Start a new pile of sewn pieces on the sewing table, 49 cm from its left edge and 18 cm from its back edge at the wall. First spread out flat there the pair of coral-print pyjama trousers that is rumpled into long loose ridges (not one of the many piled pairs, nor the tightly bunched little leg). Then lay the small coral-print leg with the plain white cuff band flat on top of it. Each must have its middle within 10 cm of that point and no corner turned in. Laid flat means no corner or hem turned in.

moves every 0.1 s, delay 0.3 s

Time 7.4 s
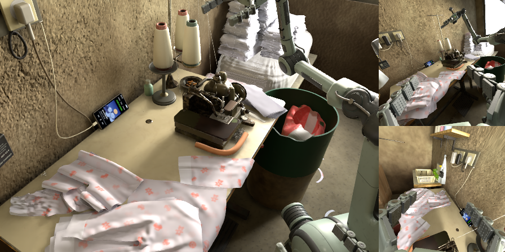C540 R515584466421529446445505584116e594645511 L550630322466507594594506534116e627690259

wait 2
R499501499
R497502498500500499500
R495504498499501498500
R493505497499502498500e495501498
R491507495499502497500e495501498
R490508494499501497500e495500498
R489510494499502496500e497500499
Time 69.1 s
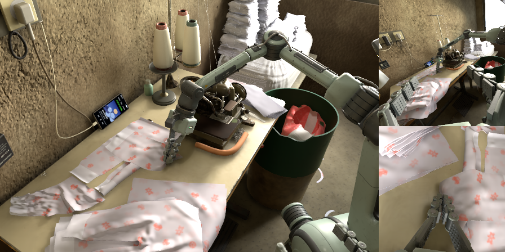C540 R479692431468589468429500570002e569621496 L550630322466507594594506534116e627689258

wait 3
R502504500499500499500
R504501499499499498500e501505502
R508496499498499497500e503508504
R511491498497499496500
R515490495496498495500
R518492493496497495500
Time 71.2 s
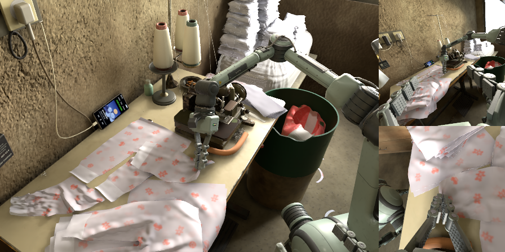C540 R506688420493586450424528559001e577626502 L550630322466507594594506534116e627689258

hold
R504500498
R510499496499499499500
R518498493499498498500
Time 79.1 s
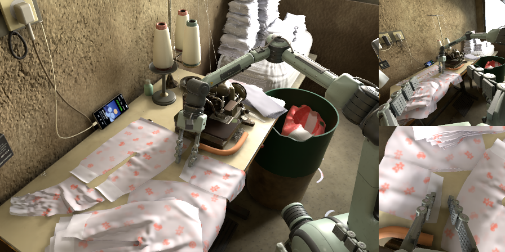C540 R493691429484590461407500538024e573626500 L550630322466507594594506534116e627689258

hold
R500502499
hold
R500503499
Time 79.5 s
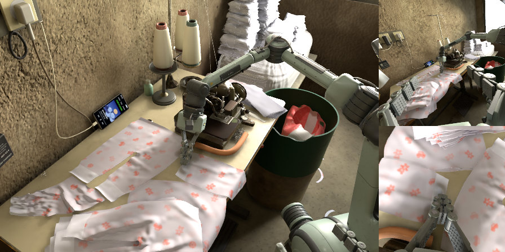C540 R493692429483590461407500538000e573626500 L550630322466507594594506534116e627689258

hold
hold
hold
hold
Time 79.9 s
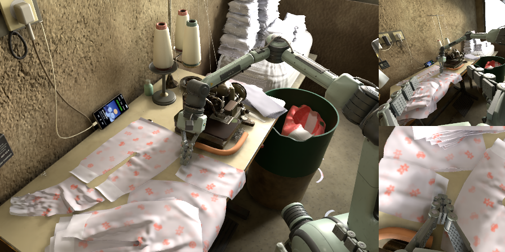C540 R493692429483590461408499538000e573626500 L550630322466507594594506534116e627689258

hold
R501503499
R502503498
R505503497
R507502496
R508502496
R508502496
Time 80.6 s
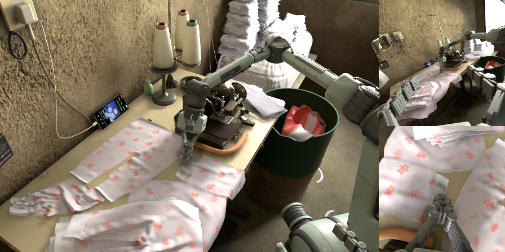C540 R494692428483590461408499538000e574626500 L550630322466507594594506534116e627689258

R507502496
R505503497
R503503498
hold
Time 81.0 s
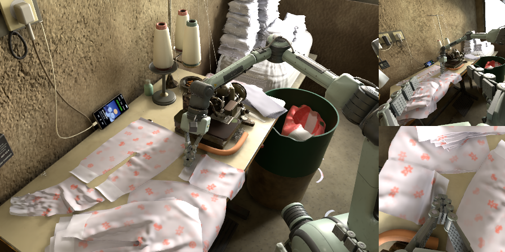C540 R497692426483590461408499538000e575626501 L550630322466507594594506534116e627689258

hold
hold
hold
R500500500
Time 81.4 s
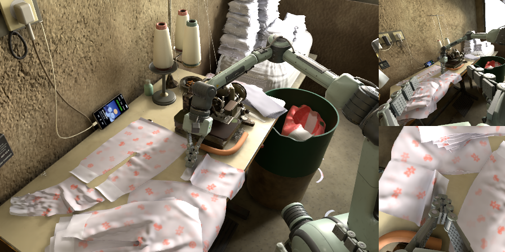C540 R498692426483590461408499538000e575626501 L550630322466507594594506534116e627689258

R500496500499500499536
R499489500
R498484501497500500500
R496484503495500501500
R495486505494500502500
R496490505496500502500
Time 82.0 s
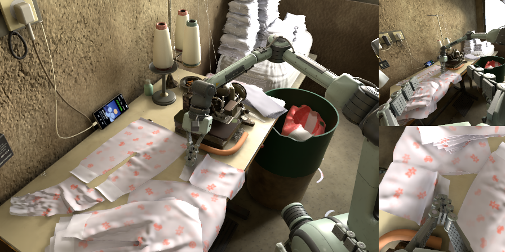C540 R497689426484590460407500538002e576626501 L550630322466507594594506534116e627689258

R497494503497500501500
hold
R499500501
hold
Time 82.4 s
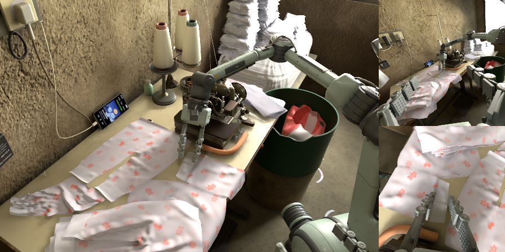C540 R496684428482587453407501538036e578627503 L550630322466507594594506534116e627689258

hold
R498502500500500500492
R496505501
R494510503499500499500
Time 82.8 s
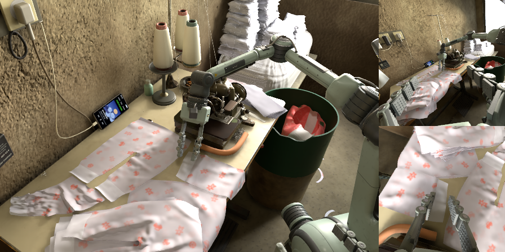C540 R495683428482586453408501538036e578627503 L550630322466507594594506534116e627689258

R493513503
R494513502499500499500
R497511501
R499509501
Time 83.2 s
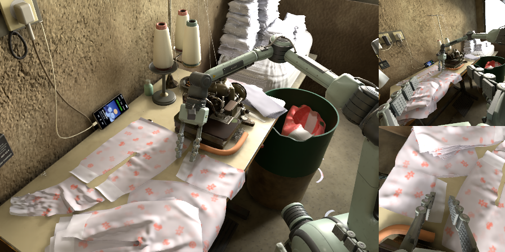C540 R493686429482586452408502538036e576628502 L550630322466507594594506534116e627689258

R500505500
R500502500
hold
hold
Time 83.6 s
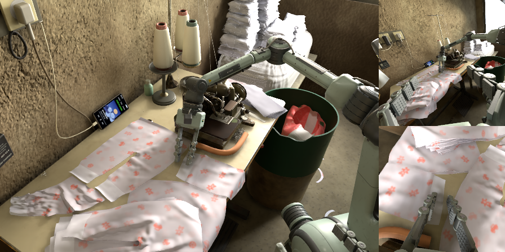C540 R492691429483586451408503538028e576628502 L550630322466507594594506534116e627689258

hold
R500501499
R500503499
R500503499
R499503499500500500472
hold
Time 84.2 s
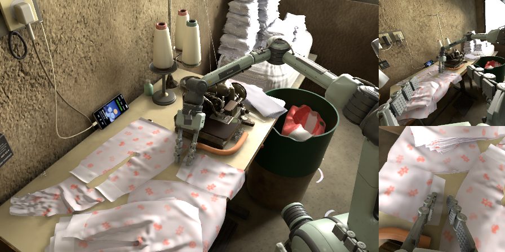C540 R492691429483586451408503538028e575629502 L550630322466507594594506534116e627689258

R500503499
hold
hold
hold
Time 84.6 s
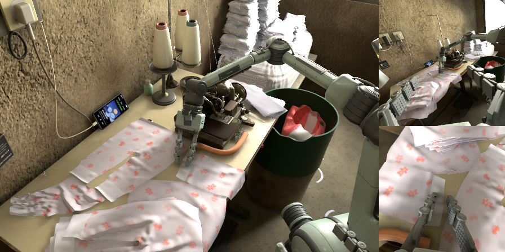C540 R492692429483585451408503538018e575629501 L550630322466507594594506534116e627689258

R499503500
R499503499
hold
hold
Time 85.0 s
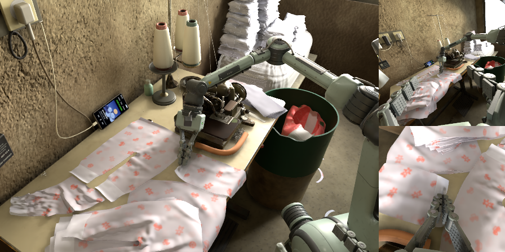C540 R492692429483585451408503538002e575629501 L550630322466507594594506534116e627689258

hold
hold
hold
R501501499
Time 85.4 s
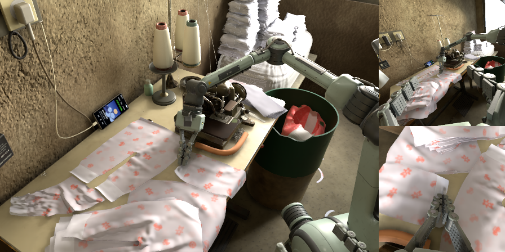C540 R492692428483586451408503538002e575629501 L550630322466507594594506534116e627689258

R502498498
R503492497501500501500
R504485497502500501500
R505481497502500501500
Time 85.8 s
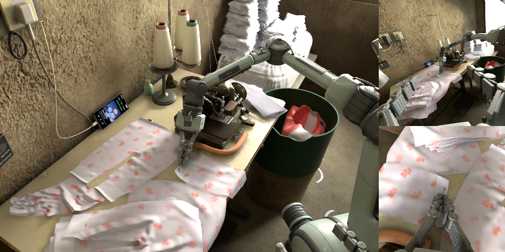C540 R492692428483586451408503538002e575629501 L550630322466507594594506534116e627689258

R505480497502501502500
R503478497504501504500
R501476498505501505500
R499475499505501505500
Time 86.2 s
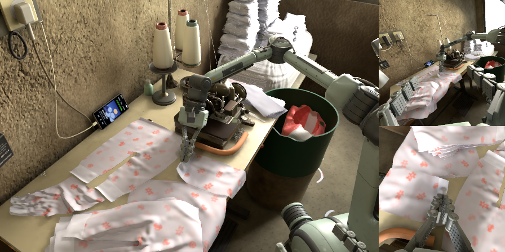C540 R494684427480587454408500539002e577627502 L550630322466507594594506534116e627689258

R498477500505501505500
R498482499504500504500
R499489499503500503500
R500495500
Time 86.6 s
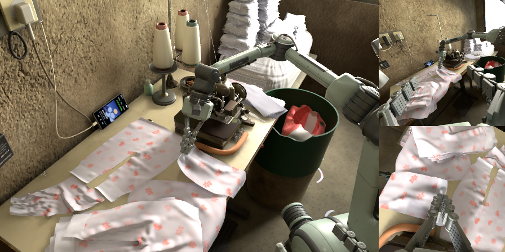C540 R494674426473588461409489540002e578625503 L550630322466507594594506534116e627689258

R500499500
hold
hold
hold
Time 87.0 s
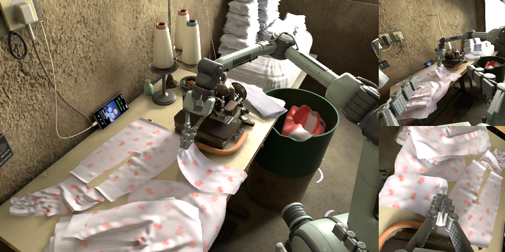C540 R494671426471588464409486539002e577624502 L550630322466507594594506534116e627689258

hold
R495500503501501501500
R488499506502502501500
R477498511504503502500e492491493
R467498517506504504500
R461498520507505505500
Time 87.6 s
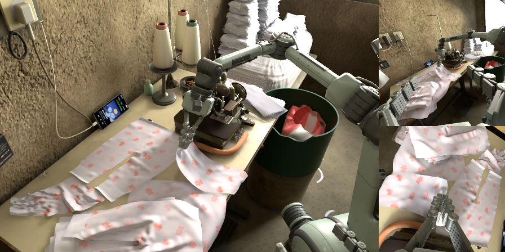C540 R491670427469589465410485540002e576623502 L550630322466507594594506534116e627689258

R458500522508505506500
R458502522508504506500
R461504520507504506500
R463506519507504507500
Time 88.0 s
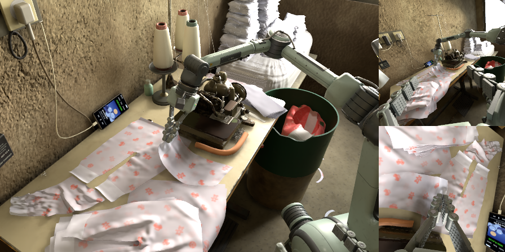C540 R475670436462589476414475544002e570620496 L550630322466507594594506534116e627689258

R464508519507504507500
R467507517506504507500e488499488
R472506514505503506500e490498489
R481504510504502504500
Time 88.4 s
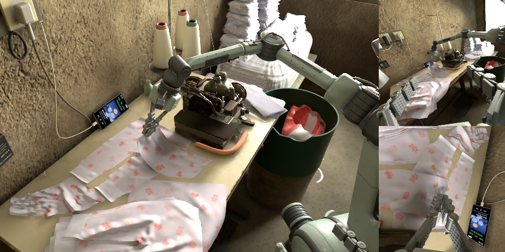C540 R459672445454588488419464545002e563619490 L550630322466507594594506534116e627689258

R488503507
R494501503501500502500
hold
hold
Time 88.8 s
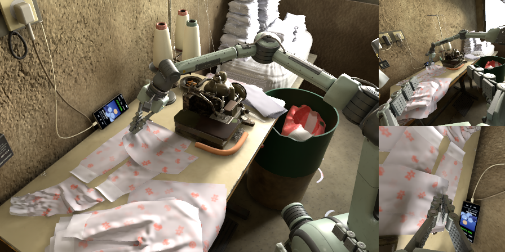C540 R450674449449586494422457546002e559619486 L550630322466507594594506534116e627689258

hold
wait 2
R497502502501501500500
R494505503502502501500
R488508506504502502500
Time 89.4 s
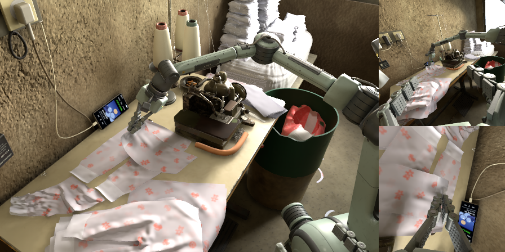C540 R449674449448585494422456545002e559619486 L550630322466507594594506534116e627689258

R483510509506502504500
R480512509506503504500
R480514510507503504500
R481514510507503505500
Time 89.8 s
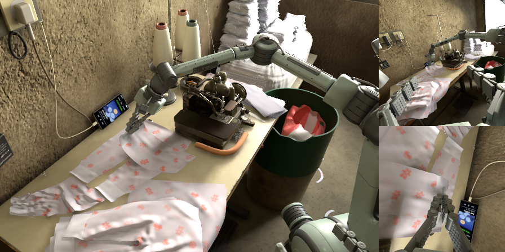C540 R445677451447585499424453545002e557620483 L550630322466507594594506534116e627689258

R482515509506502505500
R484513508505502504500
R486512507504502503500
R491509506503501502500
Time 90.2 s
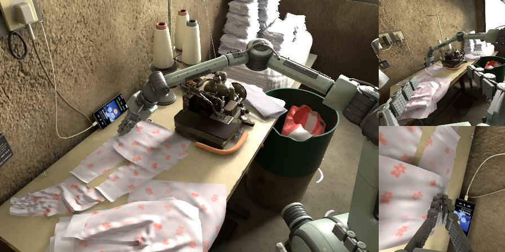C540 R437683456442581509429444543002e552622477 L550630322466507594594506534116e627689258

R494505503502501502500
R497502501
hold
hold
